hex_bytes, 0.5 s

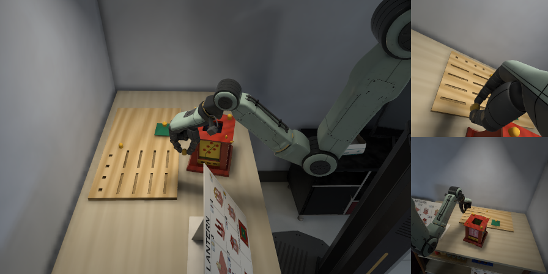R -48 659 690, -1 100 0, -95 -1 30, 4, tips 19 38 149, 21 70 150, 8 53 77, -13 51 68. Base. Camera 846, 2 66 75, 100 -3 0

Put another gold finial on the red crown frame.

47B3D261C7F97FF48CFFF800800800800800800800800800800800800800800800
